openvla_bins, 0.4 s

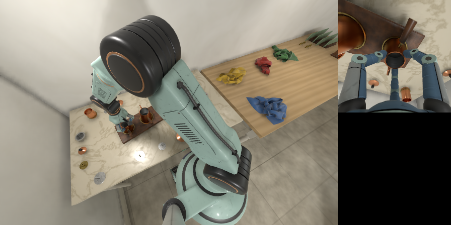R -263 71 675, 1 52 85, -90 38 -22, 42, tips 0 -27 146, 25 15 146, -26 15 146. Base. Camera 701, 0 -51 -86

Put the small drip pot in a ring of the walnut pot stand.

128 128 128 128 128 128 83 128 105 138 155 144 142 100 144 144 128 128 128
